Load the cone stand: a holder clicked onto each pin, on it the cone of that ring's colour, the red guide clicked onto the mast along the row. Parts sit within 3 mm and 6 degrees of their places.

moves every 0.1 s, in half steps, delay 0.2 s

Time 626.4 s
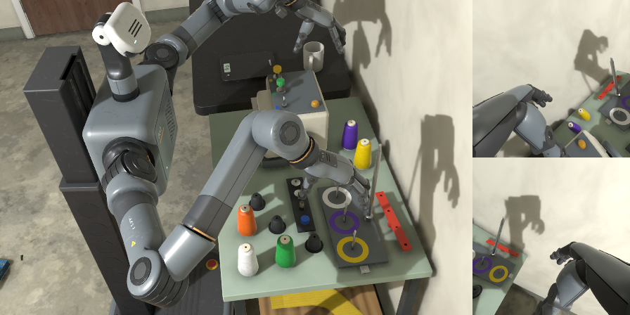C544 R533700426500600500600500496096t517487622i529606624m506607625r482607621e448701380 L541693552500600500400500504096t517513622i529394623m506393625r482393621e472693616

hold
R497506508500496500500t500506502i499494501m500494500r501494500
R496516518500488500500t500511502i499489501m500488500r501488500
R491530534500478500500t500511501i499489501m500488500r501488500
R486542545502470501500t500512500i499488500m500488500r501489500
R483550553503464499500t500510500i499488500m500488500r501488500
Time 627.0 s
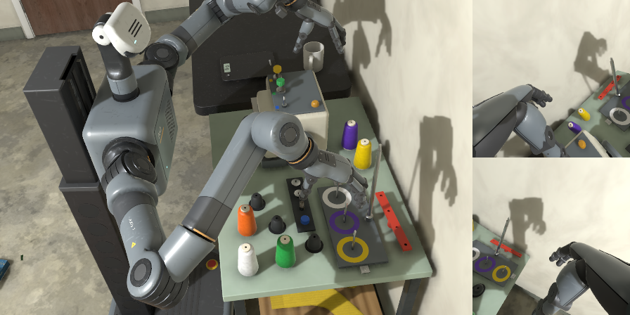C544 R533702429500600499600500502087t517495624i528597625m506599625r483598621e448702380 L541693552500600500400500503096t517513622i529394623m506393625r482393621e472693616

R483554558501462498500t500511500i499489500m500488500r501488500
R483554558500462500500t500503500i500500499m500499500r501494500
R482554559500462500500t500516499i500494500m500497500r500496500
R480554558500462500500t500501500i500497500m500497500r500498500
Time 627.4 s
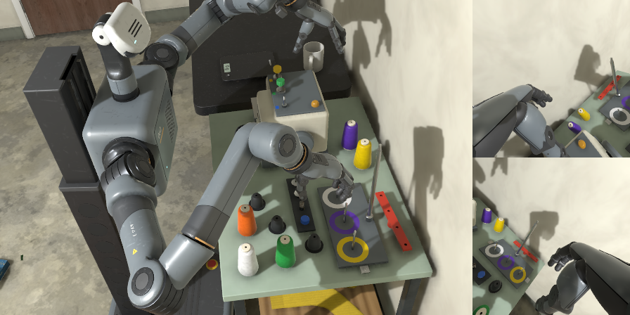C544 R529713440501600500596499528060t517507624i527584625m506585625r484584621e446708380 L541693552500600500400500504096t517513622i529394623m506393625r482393621e472693616

R480556558500462500500t500504500i500495500r500497500
R479556557500462500500t500505500i500496500m500498500
R478556559502462501500t501523496i499488499m500495499
R476556558502462501500t500499500i500499500m500499500
